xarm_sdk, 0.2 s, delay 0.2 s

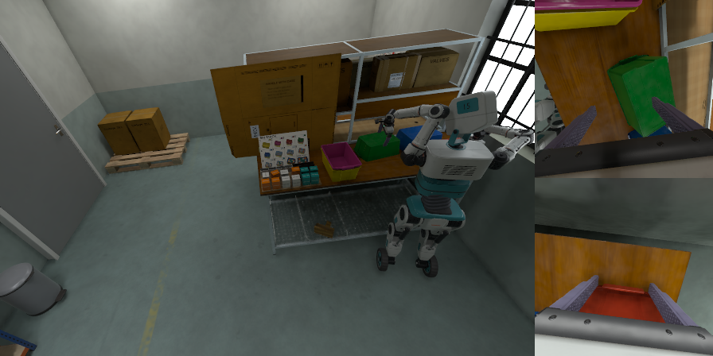R 535 -376 914, -1 5 -100, -97 -25 0, 116. L 407 340 1139, 34 0 -94, 92 23 33, 128. Base. Camera -1367 818 2202, 74 21 -64, 19 -98 -9
right.set_servo_cartesian([535.2, -375.9, 913.7, -179.7, 3.0, -75.3])
right.set_gripper_position(769)
left.set_servo_cartesian([407.3, 340.2, 1139.0, 160.5, 4.3, 102.4])
left.set_gripper_position(850)
base.move(0.0, 0.0, 0.0)

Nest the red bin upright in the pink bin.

right.set_servo_cartesian([535.2, -375.0, 913.8, -179.7, 3.0, -75.3])
right.set_gripper_position(662)
base.move(-0.1, 0.0, 0.0)
